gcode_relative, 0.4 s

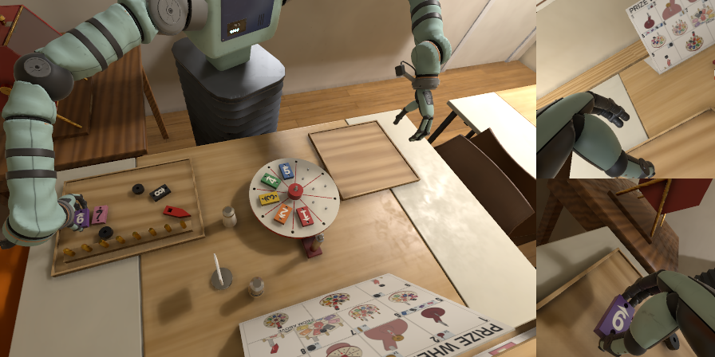R 255 -660 53, 0 0 -100, -95 33 0, 48, tips 13 8 105, 18 68 105, 3 69 105. L 622 192 192, -7 -29 -96, -97 25 -1, 58, tips 13 -4 105, 18 -75 105, 4 -75 105. Base. Camera 765 -479 706, -40 39 -83, 62 78 7

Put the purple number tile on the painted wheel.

T1 G91 G1 X39.3 Y87.8 Z14.8 A0.0 B-0.1 C-7.3 S33.4
T2 G91 G1 X0.0 Y0.0 Z0.0 A0.0 B0.0 C0.0 S58.5
